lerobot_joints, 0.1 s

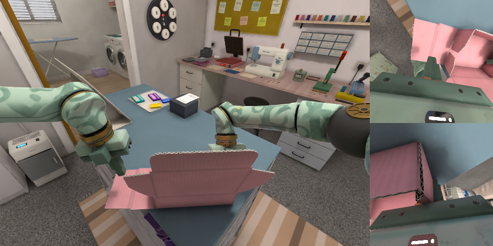R joints 106 15 -119 65 -89 114 -1, 482 -118 873, -55 -5 -84, 9 -100 0, 10. L joints 126 45 -118 112 -95 79 43, 463 195 948, 2 -18 -98, 9 -98 18, 0. Torso joints 253. Base. Head 0 35. Camera 176 24 1308, 82 -1 -57, 0 -100 2
{"right_j1.pos": 106.1, "right_j2.pos": 15.0, "right_j3.pos": -119.3, "right_j4.pos": 65.1, "right_j5.pos": -88.9, "right_j6.pos": 114.1, "right_j7.pos": -1.3, "right_grip.pos": 9, "left_j1.pos": 126.3, "left_j2.pos": 44.9, "left_j3.pos": -117.9, "left_j4.pos": 112.4, "left_j5.pos": -94.8, "left_j6.pos": 78.6, "left_j7.pos": 43.0, "left_grip.pos": 0, "t1.pos": 252.7, "forward.pos": 0.0, "left.pos": 0.0, "turn_left.pos": 0.0, "pan.pos": 0.0, "tilt.pos": 35.1}

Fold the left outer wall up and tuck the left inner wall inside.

{"right_j1.pos": 103.9, "right_j2.pos": 13.4, "right_j3.pos": -120.6, "right_j4.pos": 61.7, "right_j5.pos": -88.8, "right_j6.pos": 115.4, "right_j7.pos": -4.0, "right_grip.pos": 8, "left_j1.pos": 126.1, "left_j2.pos": 44.6, "left_j3.pos": -117.8, "left_j4.pos": 111.8, "left_j5.pos": -94.6, "left_j6.pos": 78.6, "left_j7.pos": 42.6, "left_grip.pos": 0, "t1.pos": 252.1, "forward.pos": 0.0, "left.pos": -0.1, "turn_left.pos": 0.0, "pan.pos": 0.0, "tilt.pos": 35.1}
